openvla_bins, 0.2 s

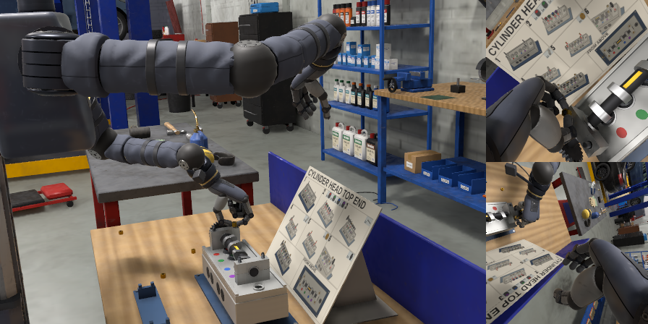R 172 -114 1359, 37 82 44, -66 -10 75, 44, tips 15 17 124, 21 76 126, 4 76 125, -12 77 122, -27 78 110. L -21 173 1534, 4 97 24, -100 6 -6, 2, tips 18 -33 106, 19 -57 108, 6 -43 72, -10 -40 63, -21 -39 57. Base. Camera 1452, -5 -97 -23

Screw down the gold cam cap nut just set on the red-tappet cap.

128 128 128 128 128 128 117 128 128 128 128 128 128 128 128 128 128 128 128 128 128 128 128 129 127 132 202 146 0 128 127 128 128 129 128 128 128 126 128 128 127 129 128 127 128 128 128
